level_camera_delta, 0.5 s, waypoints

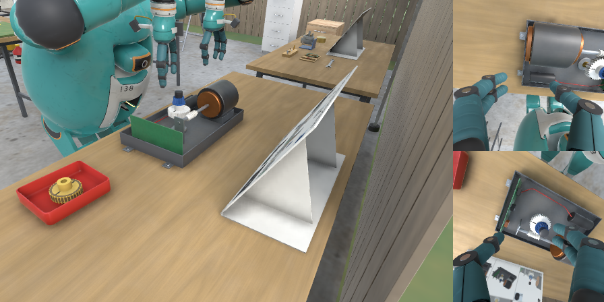R -141 265 784, 0 100 3, 1 -3 100, 80, tips 0 -49 146, 12 48 147, -12 48 146. L -28 274 1011, -1 100 0, -43 0 -90, 69, tips 0 44 145, 12 -42 147, -12 -43 147. Base. Camera 1272, 4 53 85, 100 -7 0

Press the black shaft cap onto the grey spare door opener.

R462487446498500501501t500500500i500500500m500500500 L500500500500500500501t500499500i500500500m500500500 B500500500
